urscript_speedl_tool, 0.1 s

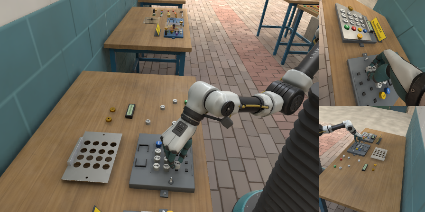R 67 546 475, 0 100 0, -75 0 -66, 6, tips 15 33 124, 16 64 125, 7 45 62, -10 43 56, -22 41 51. Base. Camera 608, 1 58 82, 100 -2 0

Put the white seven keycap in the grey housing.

speedl(in_tool([-0.004, -0.002, 0.029, 0.00, 0.00, 0.00]), a=5)
rq_move(255)
set_thumb([0.000, 0.000, 0.000])
set_index([0.000, 0.000, 0.000])
set_middle([0.000, 0.000, 0.000])
set_ring([0.000, 0.000, 0.000])
set_little([0.000, 0.000, 0.000])
set_base([0.000, 0.000, 0.00])
